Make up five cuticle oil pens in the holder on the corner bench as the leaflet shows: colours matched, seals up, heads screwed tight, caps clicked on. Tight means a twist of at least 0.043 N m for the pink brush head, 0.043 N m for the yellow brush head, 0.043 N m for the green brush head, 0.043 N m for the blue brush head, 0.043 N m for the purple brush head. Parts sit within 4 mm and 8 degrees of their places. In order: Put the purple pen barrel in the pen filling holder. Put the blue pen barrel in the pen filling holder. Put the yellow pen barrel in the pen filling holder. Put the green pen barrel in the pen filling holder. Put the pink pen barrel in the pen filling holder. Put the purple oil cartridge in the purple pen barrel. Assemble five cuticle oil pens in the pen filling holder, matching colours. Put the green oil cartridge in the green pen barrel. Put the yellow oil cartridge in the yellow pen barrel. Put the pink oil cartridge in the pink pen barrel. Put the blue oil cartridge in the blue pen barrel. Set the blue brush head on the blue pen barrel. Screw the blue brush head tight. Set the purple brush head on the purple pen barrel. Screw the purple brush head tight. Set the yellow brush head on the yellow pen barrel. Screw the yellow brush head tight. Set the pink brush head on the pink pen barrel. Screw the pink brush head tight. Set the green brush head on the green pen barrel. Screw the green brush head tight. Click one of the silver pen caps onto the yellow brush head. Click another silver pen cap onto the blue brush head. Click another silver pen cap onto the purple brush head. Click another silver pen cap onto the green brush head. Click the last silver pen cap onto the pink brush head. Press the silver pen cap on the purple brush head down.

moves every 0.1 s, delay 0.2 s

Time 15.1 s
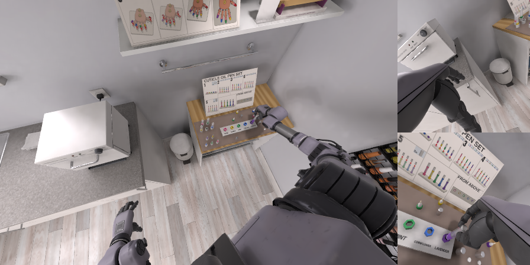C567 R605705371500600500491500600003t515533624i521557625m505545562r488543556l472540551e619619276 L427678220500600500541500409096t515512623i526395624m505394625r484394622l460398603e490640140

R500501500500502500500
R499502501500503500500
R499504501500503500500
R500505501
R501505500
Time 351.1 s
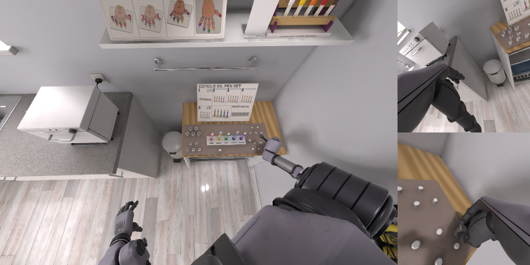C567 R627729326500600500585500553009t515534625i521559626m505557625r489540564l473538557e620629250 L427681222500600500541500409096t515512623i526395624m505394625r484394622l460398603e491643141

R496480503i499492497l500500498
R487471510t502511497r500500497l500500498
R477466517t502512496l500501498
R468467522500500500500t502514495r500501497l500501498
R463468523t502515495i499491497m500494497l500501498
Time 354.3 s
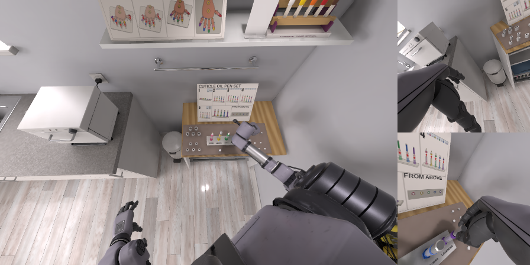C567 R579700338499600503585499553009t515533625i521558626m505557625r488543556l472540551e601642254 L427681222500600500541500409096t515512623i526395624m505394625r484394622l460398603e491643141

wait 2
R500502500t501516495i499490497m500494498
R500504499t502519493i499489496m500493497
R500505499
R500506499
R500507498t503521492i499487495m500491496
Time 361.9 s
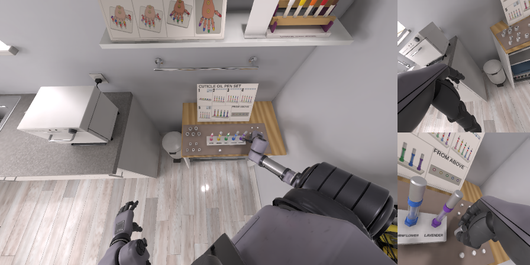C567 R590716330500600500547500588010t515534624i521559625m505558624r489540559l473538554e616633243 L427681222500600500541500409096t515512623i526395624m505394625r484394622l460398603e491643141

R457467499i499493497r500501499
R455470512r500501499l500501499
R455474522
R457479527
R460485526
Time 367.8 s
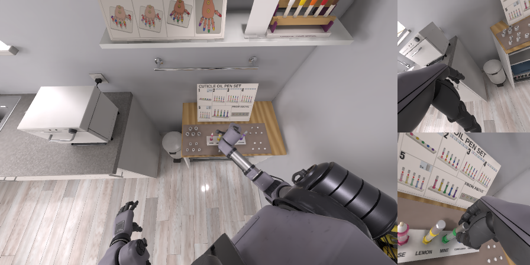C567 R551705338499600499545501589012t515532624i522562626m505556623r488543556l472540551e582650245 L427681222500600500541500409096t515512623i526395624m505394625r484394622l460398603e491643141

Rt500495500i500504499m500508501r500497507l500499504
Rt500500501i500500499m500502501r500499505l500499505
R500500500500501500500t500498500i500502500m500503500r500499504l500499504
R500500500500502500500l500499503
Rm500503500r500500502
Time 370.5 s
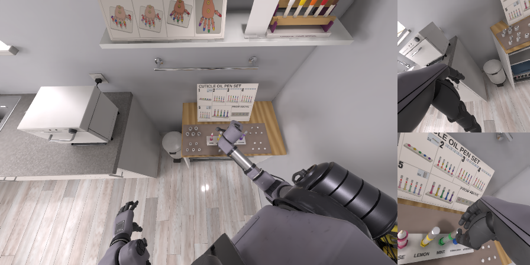C567 R551696338500600500546500589016t515531624i522562625m505562625r489540566l473538559e583649246 L427681222500600500541500409096t515512623i526395624m505394625r484394622l460398603e491643141

Rt500504500
Rt500502499i500498499
Rt501509497i500494498m500495498r500500498l500500499
Rt499500500i500499500m500499500r500499500l500500501
Rt500505499i500498500m500498499r500500499l500500499
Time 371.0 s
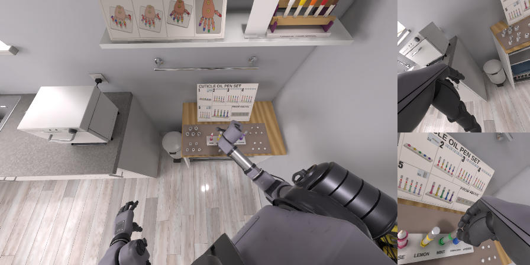C567 R551696338500600500546500589005t515536624i521556625m505557625r489540566l473538559e583649246 L427681222500600500541500409096t515512623i526395624m505394625r484394622l460398603e491643141

Rt501510497i500496499m500496498r500500497l500500497
Rt500498501i500502501m500502501r500500501l500499500
Ri500503501r500500502l500500501
Rl500500502
R500502500t500498501
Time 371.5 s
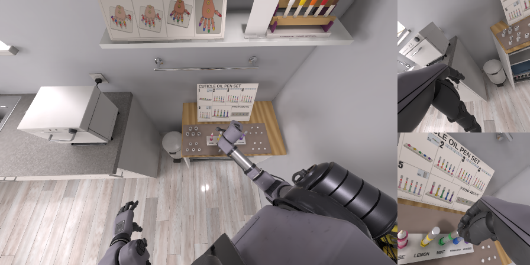C567 R551696338500600500546500589000t515543622i521554625m505553624r489540564l473537557e583649246 L427681222500600500541500409096t515512623i526395624m505394625r484394622l460398603e491643141

R500504500
R500506499
R501506499
R501506498
R501508497
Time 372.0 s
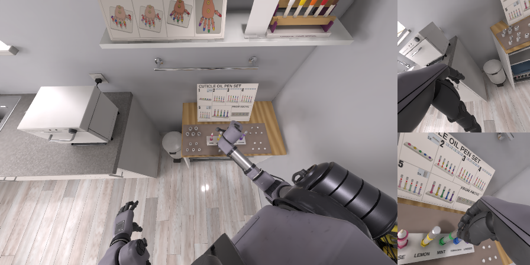C567 R551697338500600501546500589004t515538624i521556626m505556625r489540566l473537559e582649246 L427681222500600500541500409096t515512623i526395624m505394625r484394622l460398603e491643141

R501510496
R501511495
Rt500499500i500500499m500499499
hold
hold
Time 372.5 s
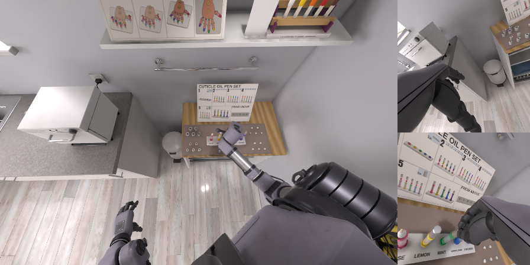C567 R549703340500600501546499589004t515538624i521557626m505557626r489540566l473537559e581654247 L425686224500600500540500409096t515512623i526395624m505394625r484394622l460398603e489647144

Rm500499500
R501508497t500506498i500497499m500497499r500500499l500500499
R501503498r500500497l500500498
R501498500
R500495501r500500497l500501498
R500494502r500501498
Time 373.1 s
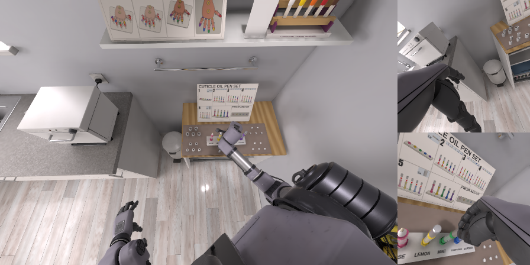C567 R549702340500600501547500588003t515539623i521557625m505558625r489540564l473538558e581654247 L425686224500600500540500409096t515512623i526395624m505394625r484394622l460398603e489647144

R500496501t501502500
Rt501503500i500498500m500499500r500501499l500500499
Rt501504499m500498499r500500499l500500498
Rt500494502i500502501m500502501r500500501l500499500
Rr500499505l500499504
R500498499t500492502i500504501m500505502
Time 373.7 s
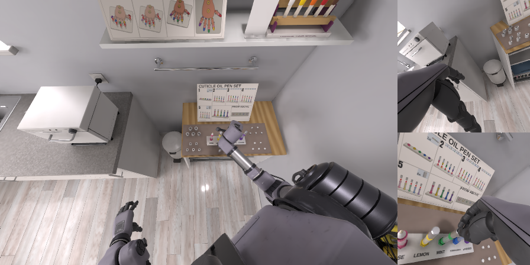C567 R551696338500600500546500589000t515544623i521555625m505554624r489541561l473538556e583649246 L427681222500600500541500409096t515512623i526395624m505394625r484394622l460398603e491643141

R498490497500498500500t500492501i501506501m500507501
R495488491499496500500t500490500i501509500m500509500
R489498478499492500500t500491500i501508500m500508500
R484513469500488500500
R482524465500484500500
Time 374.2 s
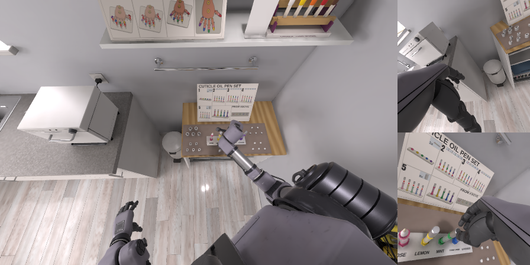C567 R550693336500600500544500590015t515532625i522562626m505562625r489540566l473537560e583649244 L427681222500600500541500409096t515512623i526395624m505394625r484394622l460398603e491643141

R484529470500483500500
R487534474500483500500
R489536478500483501500
R491538482500485501500
R493537486500487500500
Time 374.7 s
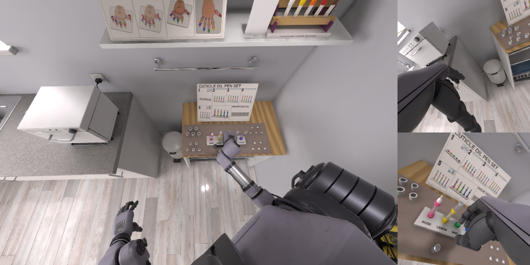C567 R542705321501600500518500598025t515527625i522567626m505567625r489540566l473537560e578648226 L427681222500600500541500409096t515512623i526395624m505394625r484394622l460398603e491643142

R496529493500491500500
R499520497500495501500
R500509500
hold
hold
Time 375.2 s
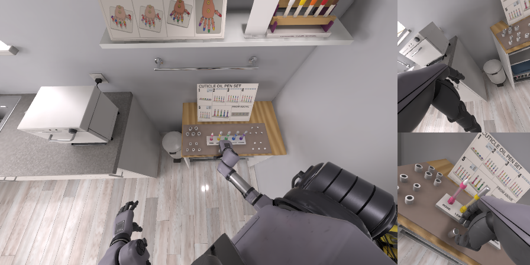C567 R539721314501600500498500600025t515527625i522567626m505567625r489540566l473537560e578647224 L427681222500600500541500409096t515512623i526395624m505394625r484394622l460398603e491643142

hold
R499508501
R498515501t500503500i500497500m500498500
R498517500t500507500i499494500m500495500
R500514499i499494500m500495500
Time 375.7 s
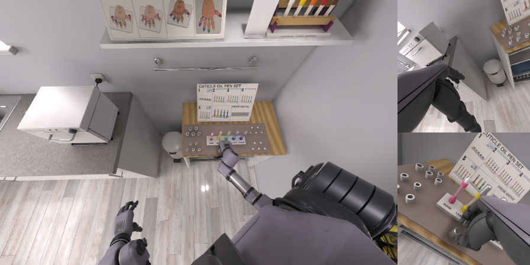C567 R538723315500600500498500600025t515527625i522567626m505567625r489540566l473537560e578647224 L427681222500600500541500409096t515512623i526395624m505394625r484394622l460398603e491643141

R500508500500499500500t500506500i499493500m500494500
R500503501t500505500i499493500m500494500
R500500501500499500500t499500500i500497500m500494500
R501500500500499500500t500505499i500497499m500499499
Rt501511497i500495498m500498498r500500498l500500498
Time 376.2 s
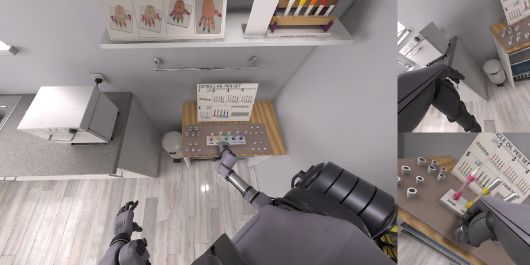C567 R538729315500600500497500600012t515533625i521559626m505560626r489540566l473537560e577648226 L427681222500600500541500409096t515512623i526395624m505394625r484394622l460398603e491643141

R500501499t502516495i499494497m500496497r500500497
Rl500500497
Rt501515495i499492497m500492497r500500497
R500498500r500500497l500500498
R500490500i499491498l500500498
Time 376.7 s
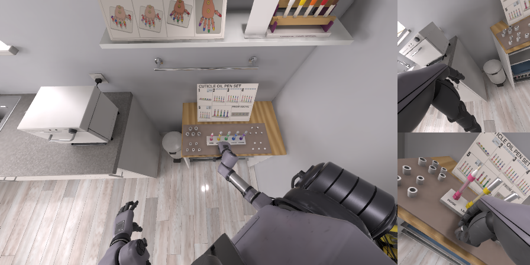C567 R538729315500600500496500600009t515535625i521558625m505560625r489540564l473537557e577648226 L427681222500600500541500409096t515512623i526395624m505394625r484394622l460398603e491643141

R499481501r500500497l500500498
R497469504t502515495i499491497l500500498
R495461508m500491496r500501497l500501498
R491457514r500501497l500501498
R487458520
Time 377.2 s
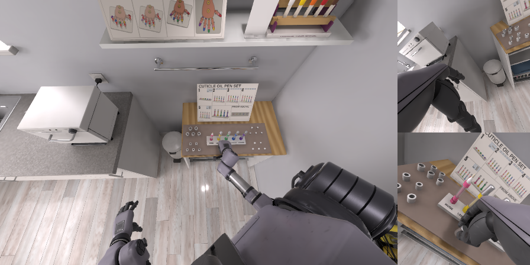C567 R537721315500600500496500600009t515535624i521558626m505560626r489540559l473537554e578647224 L427681222500600500541500409096t515512623i526395624m505394625r484394622l460398603e491643141

R483460526
R481464529r500501499l500501499
R480469530
R481475529
R485484523
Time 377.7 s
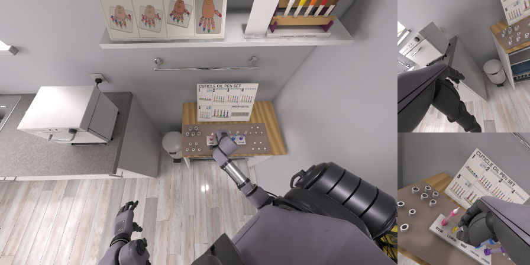C567 R530700326500600500496500600009t515535625i521557626m505559626r488541556l473539552e572650231 L427681222500600500541500409096t515512623i526395624m505394625r484394622l460398603e491643141

R489493516
R494498508
hold
hold
hold
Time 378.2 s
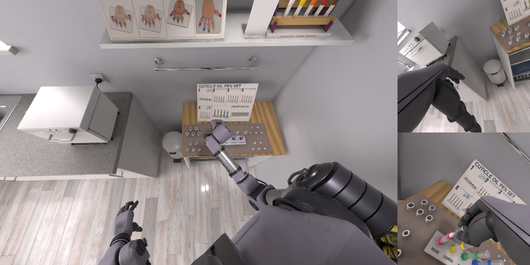C567 R523692337500600500496500600009t515535625i521557626m505559626r488542556l472539552e565652242 L427681222500600500541500409096t515512623i526395624m505394625r484394622l460398603e491643141

hold
R499502500501500500500
R499503500502500500500
R499506500502500499500
R499508500
R499510500501500500500
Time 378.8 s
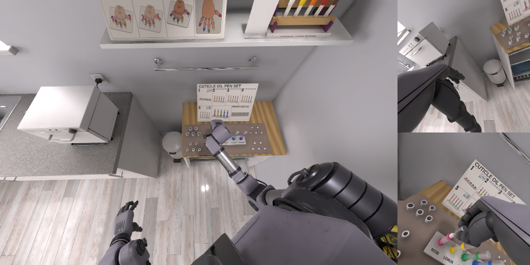C567 R523693337500600501496499600009t515535625i521557626m505559626r488542556l472539552e565652242 L427681222500600500541500409096t515512623i526395624m505394625r484394622l460398603e491643141

R500512500
R501512500
R500510500
R500508500
R500508500
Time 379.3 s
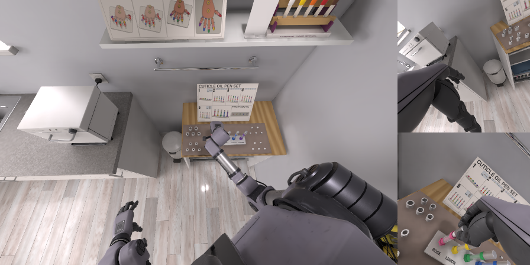C567 R523699337501600502496498600009t515535625i521557626m505559626r488542556l472539552e564652241 L427681222500600500541500409096t515512623i526395624m505394625r484394622l460398603e491643141

hold
hold
hold
Rt502512496i500494498m500494497r500501500l500501499
Rt501504499i500498499m500498499r500501500l500501500
Rt500499500i500501500m500501500r500499500l500499500
